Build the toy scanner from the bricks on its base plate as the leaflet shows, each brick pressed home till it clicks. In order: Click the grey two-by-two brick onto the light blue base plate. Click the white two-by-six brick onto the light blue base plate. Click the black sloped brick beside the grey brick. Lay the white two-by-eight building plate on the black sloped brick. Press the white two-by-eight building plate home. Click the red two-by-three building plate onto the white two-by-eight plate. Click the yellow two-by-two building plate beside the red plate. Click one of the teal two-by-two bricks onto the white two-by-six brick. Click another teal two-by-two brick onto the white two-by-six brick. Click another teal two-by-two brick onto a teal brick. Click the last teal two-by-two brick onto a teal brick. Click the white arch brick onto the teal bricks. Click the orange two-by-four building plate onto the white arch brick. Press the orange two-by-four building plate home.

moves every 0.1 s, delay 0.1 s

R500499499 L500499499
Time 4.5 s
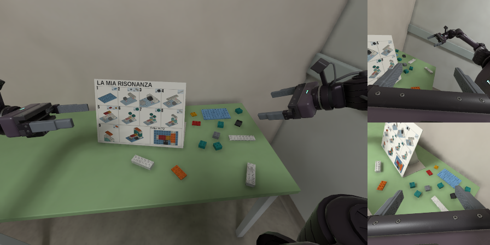C540 R568574358442556559561482577110e620545241 L433562330597507524525470408110e375561229 E474540

R500497499 L500498498
R499493498e500494502 L500494498e500494501
R499488498e500488501 L499488499e501487502
R500483499e500482502 L500482498e500482502
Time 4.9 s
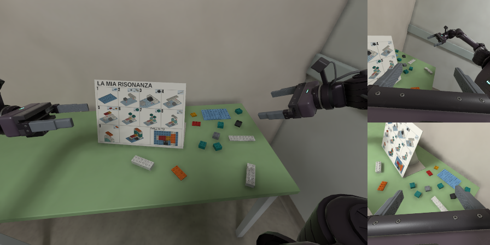C540 R568574358442557559561482577110e620545241 L433561330597507524525470408110e375561229 E474540

R500478499e500479502 L500478498e500480501
R500475498e500480502 L500475499e500480502
R500477498e501482502 L499478499e501481502
R500479499e501481503 L500480498e501481502
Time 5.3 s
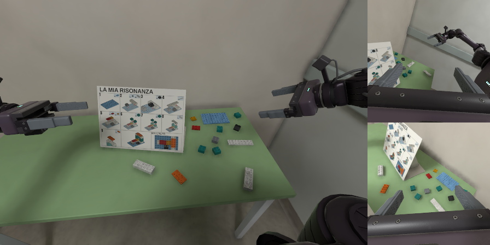C540 R568572358442557559561482577110e620545241 L433560330597507524525470408110e375560229 E474540

R499478499e501479503 L500479498e500479501
R499478499e500478502 L500478499e500478501
R500481498e500481502 L500481498e500481501
R500481498e501482502 L500482498e501482502
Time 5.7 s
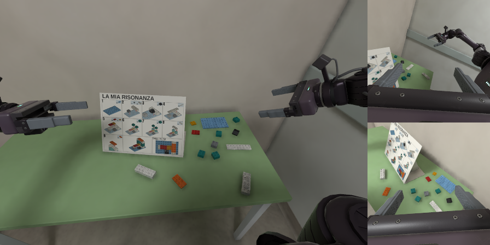C540 R568572358442557559561482577110e620545241 L433560330597507524525470408110e375560229 E474540

R500479499e501479502 L499479499e501479502
R500479499e500478502 L499478499e500478502
R500479499e500480502 L500479498e500480501
R499480498e500482502 L500481498e500482501
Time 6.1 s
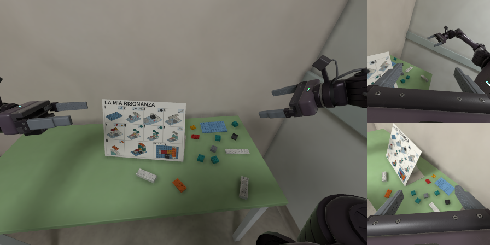C540 R568572358442557559561482577110e620545241 L433560330597507524525470408110e375560229 E474540

R499482498e501483502 L500483498e501483502
R500481499e501480502 L500482498e501481502
R500478499e500478502 L500478499e500478502
R500479498e500480502 L500479499e500479502
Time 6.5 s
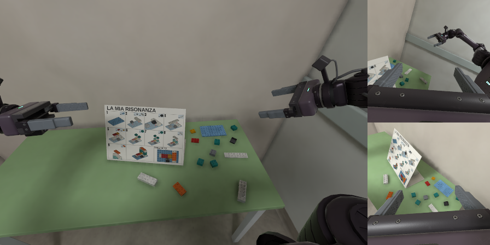C540 R568572358442557559561482577110e620545241 L433560330597507524525470408110e375560229 E474540

R500480498e500481502 L499480498e500481501
R499482498e500482502 L499482498e500483501
R499487499e501485502 L500487498e501485502
R499492499e501488502 L500493498e501488502
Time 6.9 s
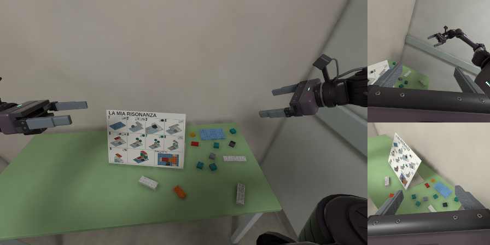C540 R568573358442557559561482577110e620545241 L433560330597507524525470408110e375560229 E474540

R500497499
hold
hold
hold
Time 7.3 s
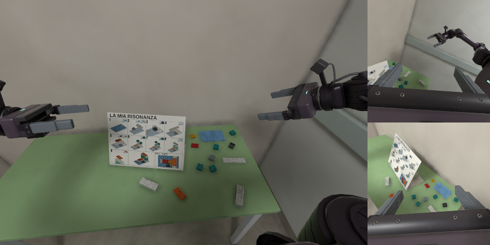C540 R568574358442557559561482577110e620545241 L433562330597507524525470408110e375561229 E474540

hold
B501497501
B504489505
B507478510
B511467514
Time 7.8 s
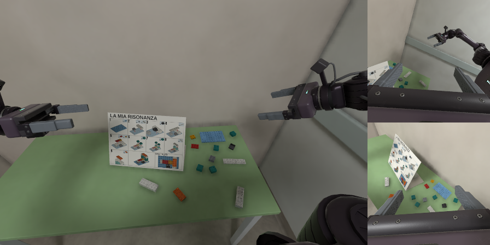C540 R569574359442557559561481577110e622546243 L433562331597507524525471408110e376561230 E474540

B514458517
B517451520
B518447522
R500499498 B519446523
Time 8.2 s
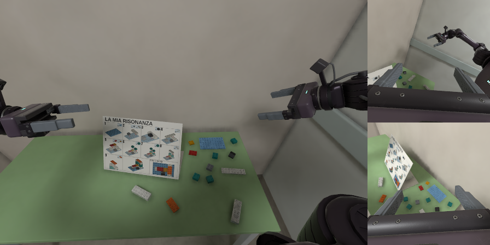C540 R568574359442557559561482577110e620545241 L433562330597507524525470408110e374561229 E474540

B518448522
B517452520
B514459517
B511468514
